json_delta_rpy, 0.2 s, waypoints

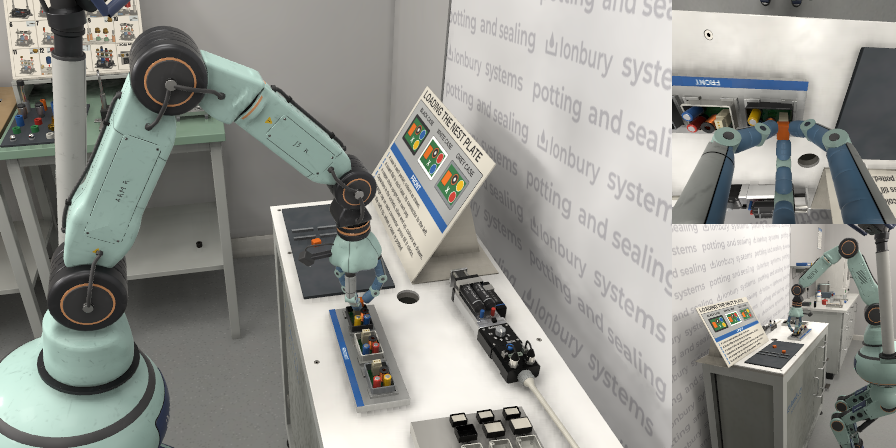R 419 37 60, 8 0 -100, 46 88 4, 13, tips 0 -16 146, 12 7 147, -12 6 146. Base. Camera 185 -920 845, 17 83 -53, 98 -20 0

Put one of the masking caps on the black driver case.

{"arm": {"position": {"x": 0.7, "y": -0.2, "z": -0.9}, "rotation": {"roll": 0.2, "pitch": 4.2, "yaw": 0.0}, "grip": 0.00, "thumb": {"thumb_x": 0.0, "thumb_y": 8.0, "thumb_z": -4.0}, "index": {"index_x": -7.9, "index_y": -7.9, "index_z": -4.9}, "middle": {"middle_x": 4.0, "middle_y": -2.6, "middle_z": -2.0}}, "base": {"forward": -0.1, "left": 0.2, "turn_left": 0.0}}
